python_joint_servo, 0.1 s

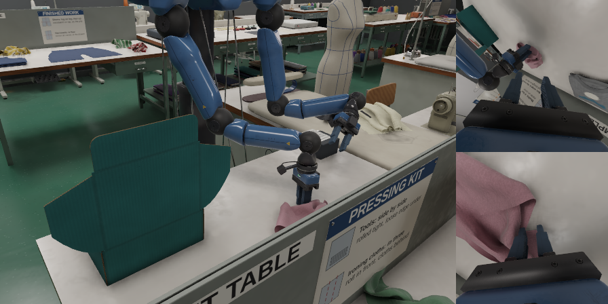R joints -31 23 71 -6 -91 -42, 526 29 15, 10 -6 -99, -95 29 -11, 22. L joints 35 5 103 62 -110 -40, 466 257 157, 32 -79 -53, 58 60 -55, 40. Torso joints 707. Base. Camera 1165 -781 724, -71 53 -46, 59 81 3
right.servo_j([-0.547, 0.406, 1.233, -0.102, -1.585, -0.733])
right.gripper.move(0.022)
left.servo_j([0.604, 0.086, 1.798, 1.078, -1.912, -0.705])
left.gripper.move(0.040)
torso.move(0.707)
base.move(0.000, 0.000, 0.000)

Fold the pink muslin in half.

right.servo_j([-0.534, 0.421, 1.205, -0.087, -1.584, -0.745])
right.gripper.move(0.027)
left.servo_j([0.603, 0.087, 1.797, 1.078, -1.912, -0.705])
